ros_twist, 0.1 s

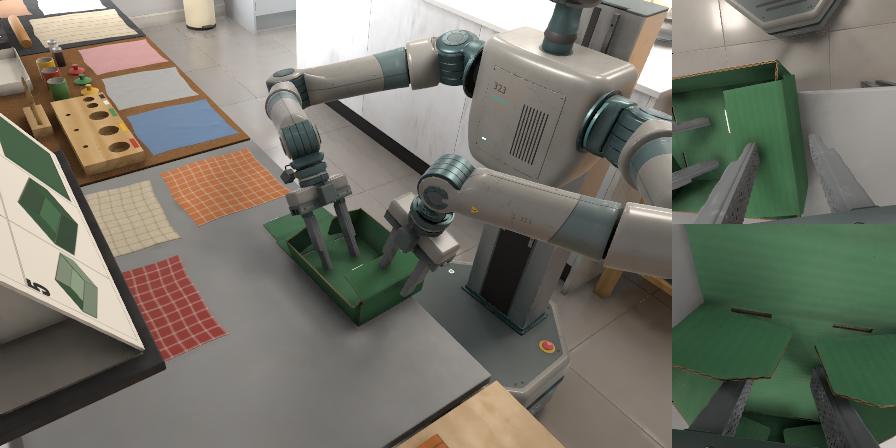R 569 -47 799, 0 59 -81, -100 0 0, 60. L 558 106 865, 0 -26 -96, 0 96 -26, 56. Base. Camera 1086 564 1549, -49 -60 -64, -79 61 4

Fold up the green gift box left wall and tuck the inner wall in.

right_twist: {linear: {x: 0.000, y: 0.000, z: 0.000}, angular: {x: 0.00, y: 0.00, z: 0.00}}
right_gripper: {position: 0.060}
left_twist: {linear: {x: -0.002, y: 0.006, z: -0.001}, angular: {x: 0.00, y: 0.00, z: 0.00}}
left_gripper: {position: 0.056}
cmd_vel: {linear: {x: 0.000, y: 0.000}, angular: {z: 0.00}}
